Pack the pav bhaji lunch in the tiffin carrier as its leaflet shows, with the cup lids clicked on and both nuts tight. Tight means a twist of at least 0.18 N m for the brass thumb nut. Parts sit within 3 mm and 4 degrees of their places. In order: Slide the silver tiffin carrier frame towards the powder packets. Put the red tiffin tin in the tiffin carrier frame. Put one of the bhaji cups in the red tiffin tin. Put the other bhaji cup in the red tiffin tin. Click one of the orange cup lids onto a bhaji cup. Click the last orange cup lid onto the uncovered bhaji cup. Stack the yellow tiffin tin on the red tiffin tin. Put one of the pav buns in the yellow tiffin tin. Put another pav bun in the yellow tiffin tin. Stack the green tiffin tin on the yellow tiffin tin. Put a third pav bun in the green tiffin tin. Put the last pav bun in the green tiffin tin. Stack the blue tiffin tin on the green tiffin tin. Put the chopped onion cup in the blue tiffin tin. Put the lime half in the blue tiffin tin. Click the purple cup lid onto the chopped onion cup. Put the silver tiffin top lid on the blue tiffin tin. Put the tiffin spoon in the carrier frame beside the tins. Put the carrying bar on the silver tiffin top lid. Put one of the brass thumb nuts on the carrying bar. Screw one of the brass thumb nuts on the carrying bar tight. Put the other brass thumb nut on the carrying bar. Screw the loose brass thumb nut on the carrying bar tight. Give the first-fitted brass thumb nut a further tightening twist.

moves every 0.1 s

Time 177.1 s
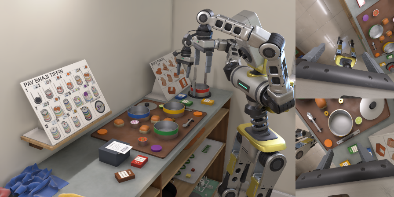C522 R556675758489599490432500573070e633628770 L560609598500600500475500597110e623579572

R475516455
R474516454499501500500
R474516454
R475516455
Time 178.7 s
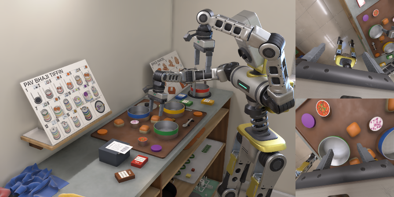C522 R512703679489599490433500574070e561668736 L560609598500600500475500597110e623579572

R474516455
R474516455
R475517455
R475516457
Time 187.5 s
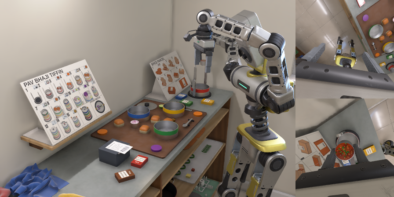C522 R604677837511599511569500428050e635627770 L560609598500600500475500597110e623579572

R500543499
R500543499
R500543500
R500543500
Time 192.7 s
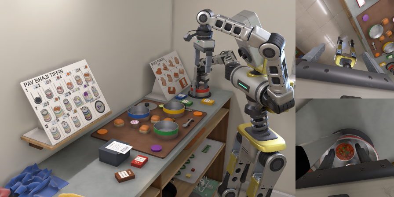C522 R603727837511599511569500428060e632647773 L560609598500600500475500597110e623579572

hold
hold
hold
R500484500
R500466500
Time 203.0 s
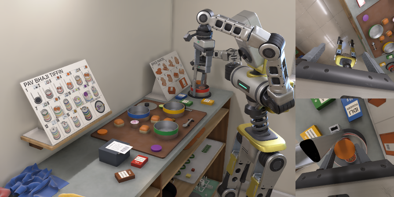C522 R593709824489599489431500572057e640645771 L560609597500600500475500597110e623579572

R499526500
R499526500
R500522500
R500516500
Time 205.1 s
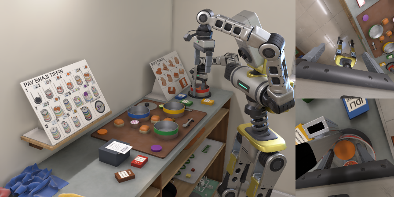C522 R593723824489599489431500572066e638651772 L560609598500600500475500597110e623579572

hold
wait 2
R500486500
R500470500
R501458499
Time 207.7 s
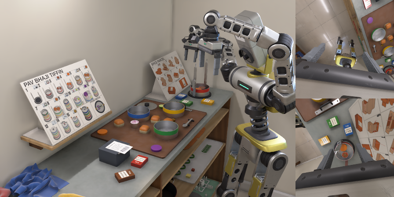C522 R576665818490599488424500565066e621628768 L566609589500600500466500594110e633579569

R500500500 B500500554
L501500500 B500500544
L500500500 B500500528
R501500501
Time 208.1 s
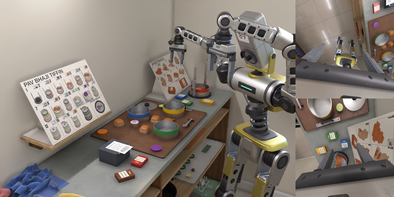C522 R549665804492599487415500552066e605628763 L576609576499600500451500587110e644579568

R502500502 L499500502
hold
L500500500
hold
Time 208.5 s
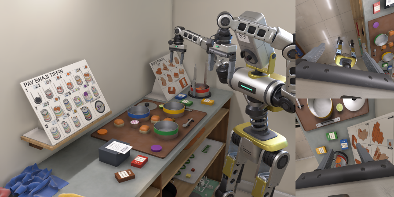C522 R550665804492599487415500552066e605628763 L576609577500600500451500587110e643579568

hold
hold
hold
B502500506
B507500518
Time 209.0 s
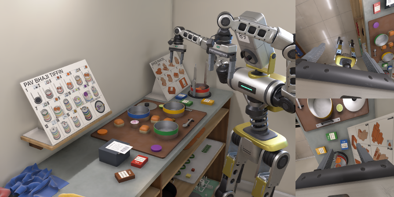C522 R549665804492599487414500552066e604628763 L576609577500600500451500587110e643579568

R499500499 B514500534
R497500498 L499501498 B520501549
B524502559
B526502565
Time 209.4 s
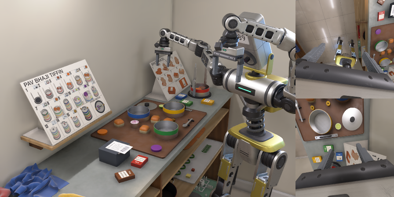C522 R526665788493599486409500541066e582628751 L579609565500600500441500581110e648579563

R500499499 B526501567
B525501564
L500500500 B523501557
R501500501 B519501546
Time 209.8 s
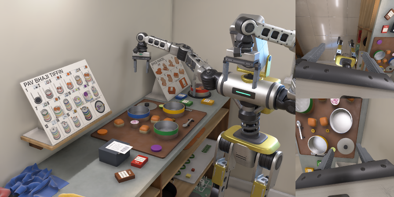C522 R487665749497599485402500520066e553628730 L589609545500600500425500566110e655579559

B513501533
R502500502 B506500517
R502500503 L500499503
hold
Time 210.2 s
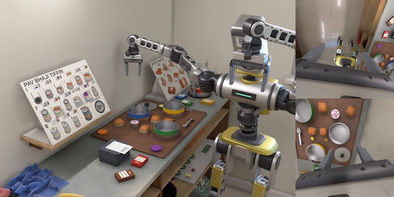C522 R478665737498599485401500514066e545628722 L593609539500600500421500561110e658579558

hold
R500500499
hold
L500500500
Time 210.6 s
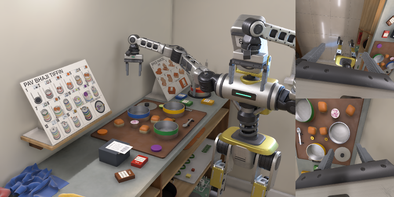C522 R479665738498599485401500514066e546628722 L592609540500600500421500561110e658579558

hold
hold
R493508490500506500500
R485517479500512500500
R480523472500515500500
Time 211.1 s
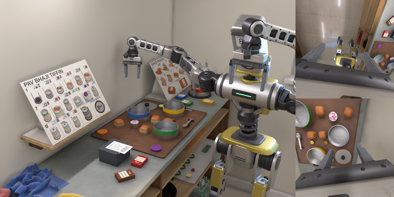C522 R476669734496599485403500523066e545630722 L592609540500600500421500561110e658579558

R477525468500518500500
R475527466500520500500
R475528466500520500500
R475527466500519500500
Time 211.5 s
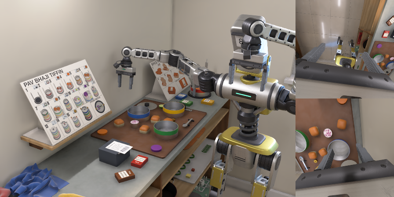C522 R466679721493599487412500547066e541634721 L592609540500600500421500561110e658579558

R476527466499519500500
R476527466499520500500
R476527466500520500500
R476527466500520500500
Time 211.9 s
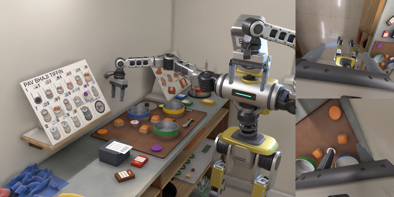C522 R454693704489599490432500574066e532637715 L592609540500600500421500561110e658579558

R475527466500520500500
R475528467500519500500
R476528467500519501500
R477527467500519501500
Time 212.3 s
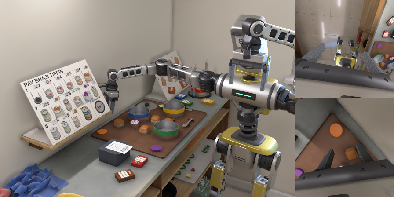C522 R443706689486599493457500590066e521643705 L592609540500600500421500561110e658579558

R477525468500519500500
R481520474500515500500
R488514482500510500500
R494506492500505501500
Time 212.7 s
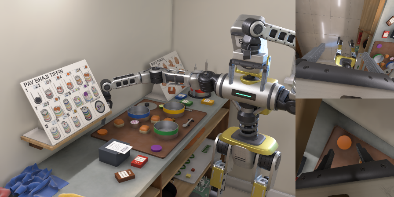C522 R435714678485599497479500598066e514650694 L592609540500600500421500561110e658579558

hold
hold
hold
R503502500
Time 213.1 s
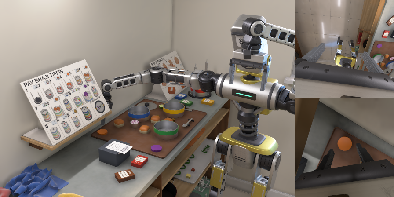C522 R435715678483598495480501598066e514650694 L593609540500600500421500561110e658579558

R508503504
R515506505502501498500
R521509502502501498500
R522510500
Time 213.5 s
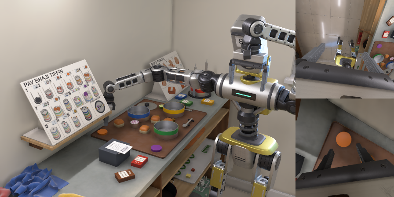C522 R439717679485599497480500598066e517647699 L592609539500600500421500561110e658579558

R518508498
R510504499
hold
R500500500
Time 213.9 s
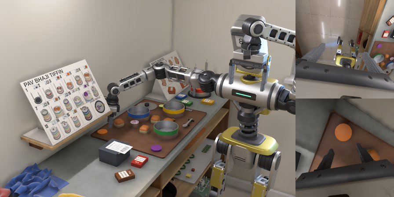C522 R446720678486599498481499598066e519645702 L592609540500600500421500561110e658579558

hold
R499501499
R493507499
R486514499
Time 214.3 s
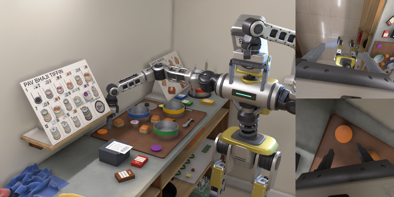C522 R444722678486599498480499598066e518646701 L592609540500600500421500561110e658579558

R482517499
R482516498499499501500
R485514498
R488513498
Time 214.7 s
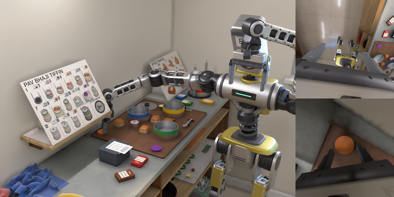C522 R437728677485599496480500598066e513653692 L592609540500600500421500561110e658579558

R493511499
R497509500
R499505501
hold
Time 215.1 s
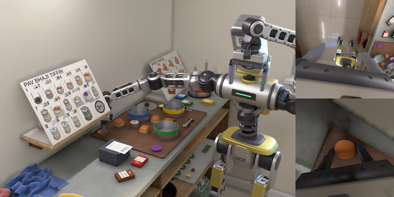C522 R435732677485599497480500598066e511656688 L592609540500600500421500561110e658579558

hold
R500500500500500500460
R500500500500500500460
R500500500500500500460
R500500500500500500490
R500499500500500500490
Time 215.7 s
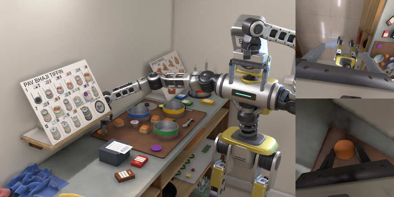C522 R435732677485599497480500598057e511656688 L592609540500600500421500561110e658579558

R500499500500500500490
R500500500
hold
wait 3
R509491502
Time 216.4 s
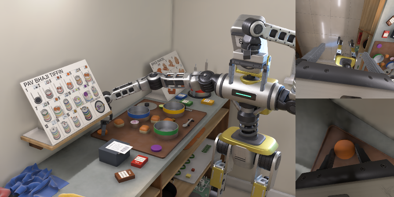C522 R435732677485599497480500598057e512656689 L592609540500600500421500561110e658579558

R520482504
R532477508
R540474508
R534465506500502499500
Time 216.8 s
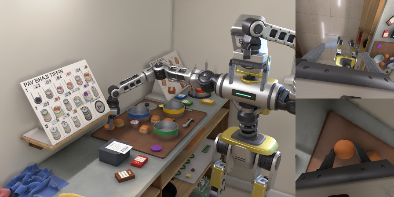C522 R448722680484599497480500598057e520644704 L592609540500600500421500561110e658579558

R522455504500504499500
R512449503500510499500e516488515
R506447502500517499500
R503447501500522500500
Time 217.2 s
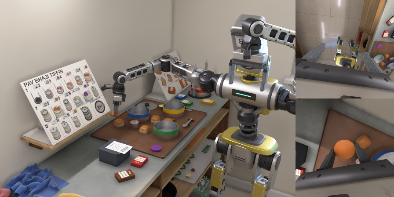C522 R454701681484599500495500600057e528637711 L592609540500600500421500561110e658579558

R501447502500525500500
R501447504499526500500
R502449507499528499500
R505454517500531499500
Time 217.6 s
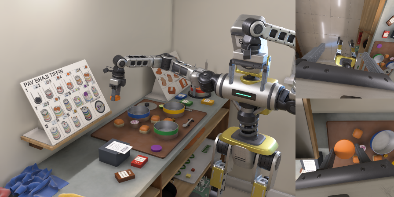C522 R455677683485599505534501594057e527636711 L592609540500600500421500561110e658579558

R509462527500532500500
R513473538500532500500
R516485546500531499500
R517494550500528499500
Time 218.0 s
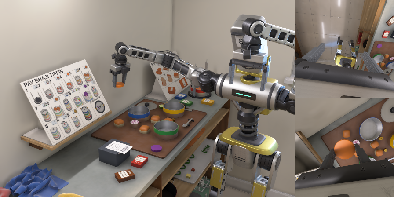C522 R461665699490599511575500566057e532633714 L592609540500600500421500561110e658579558

R517499550500526500500e523486514
R518501551501526500500
R518501551501525500500
R518501550500525500500
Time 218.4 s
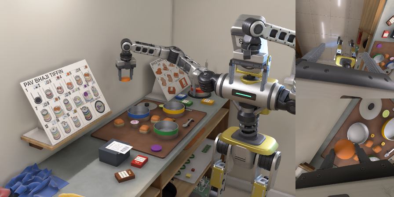C522 R469665722495599515595500532057e541628719 L592609540500600500421500561110e658579558

R517501550500525500500
R517501550500525500500
R517500547500524500500
R514500538501519500500
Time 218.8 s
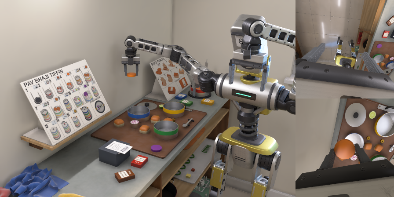C522 R476665743501599514600500494057e545627721 L592609540500600500421500561110e658579558

R510500527501513500500
R505500513501507500500
R501500503
hold
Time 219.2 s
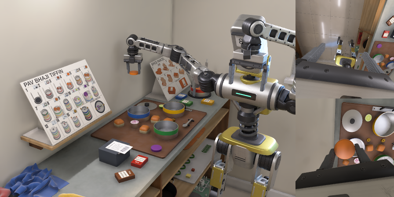C522 R479665751503599515598500481057e545627721 L592609540500600500421500561110e658579558

hold
R500500500 B499500497
B495500488
B489500475
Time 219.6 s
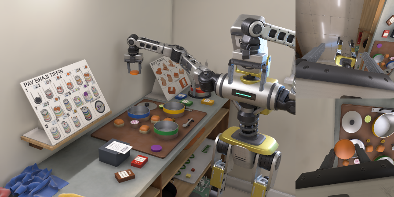C522 R481665753503599516598500480057e547627723 L591610540500600500422500562110e657579558

R501500502 B483501461
R502500503 L500499503 B479501450
R502500502 B476501441
B473501434
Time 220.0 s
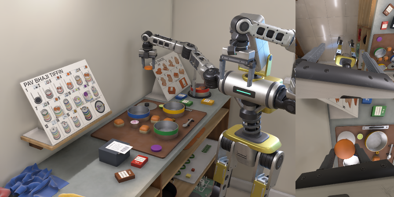C522 R507665781505599515594500466057e567627741 L584609554500600500432500573110e651579562

B470502429
R501500501 B469502427
B470502428
B471502430
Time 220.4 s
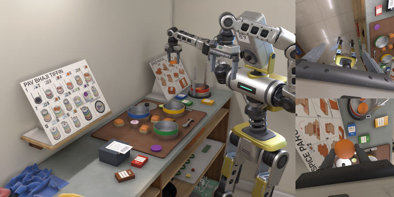C522 R553666815508599513584500445057e602627762 L577609577500600500450500586110e644579568

B473502435
B477502443
B481501453
B485500464
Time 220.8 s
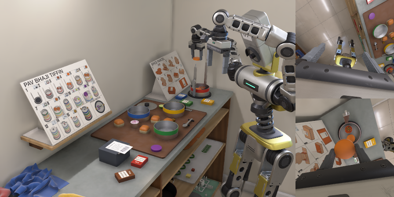C522 R594665834510599511573500431057e633627773 L575609595500600500466500594110e640579575

R498500499 B490500476
R498500499 L500500499 B496500489
R497499498
hold
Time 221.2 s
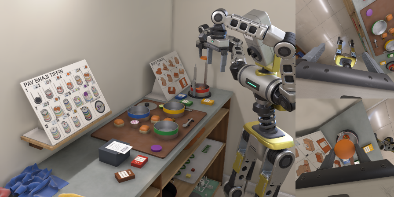C522 R604665837511599511570500428057e641627775 L575609599500600500470500595110e639579576

hold
hold
hold
hold
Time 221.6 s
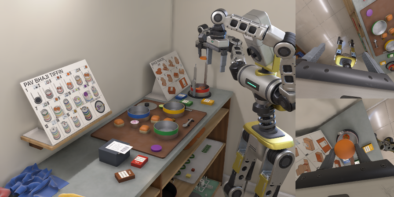C522 R603665837511599511570500428057e640627775 L575609599500600500470500595110e639579576

R500514500
R500529500
R500537500
R500540500
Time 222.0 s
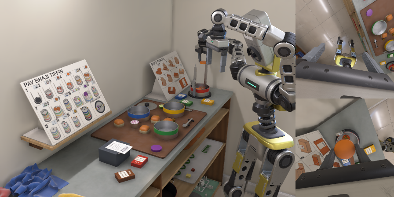C522 R603676837511599511570500428057e643632775 L575609599500600500470500595110e639579576

R499541500
R499541500
R500541499
R500539499
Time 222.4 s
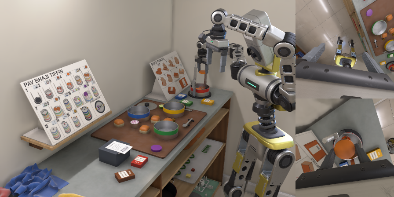C522 R603695837511599511570500428057e645638776 L575609599500600500470500595110e639579576

R500532500
R500524500
R500513500
hold
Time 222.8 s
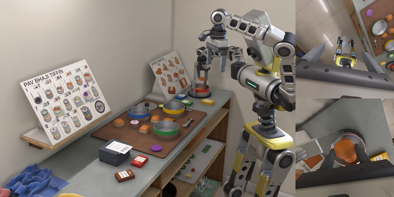C522 R603705836511599511570500428057e644642777 L575609599500600500470500595110e639579576

hold
hold
hold
R500511500
R500522500
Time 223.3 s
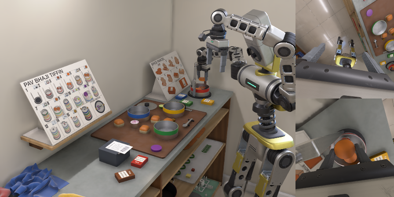C522 R603706837511599511570500428057e644643777 L575609599500600500470500595110e639579576

R500527500
R500526500
R500522500
R500516500
